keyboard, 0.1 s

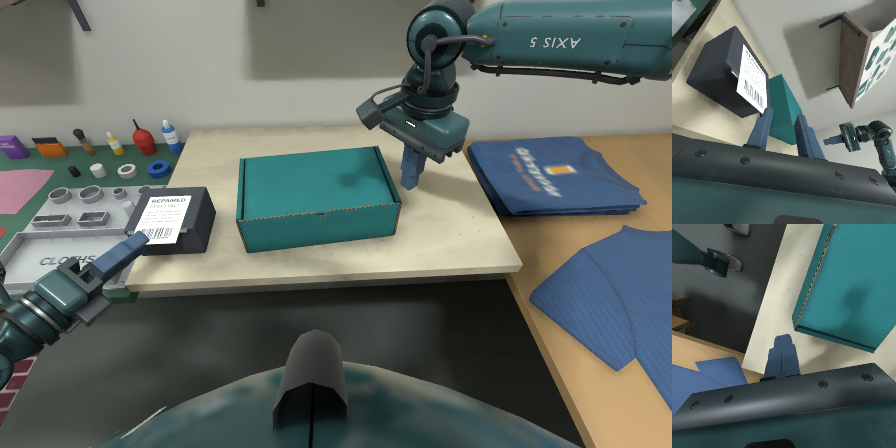R 115 333 393, 0 100 0, -63 0 77, 0. L -297 382 301, 46 9 88, 55 -81 -21, 32. Base. Head -3 48. Camera 498, 0 74 67, 100 0 0

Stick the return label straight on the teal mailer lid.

R> z4 L> a2 f2 s1 q2 l3
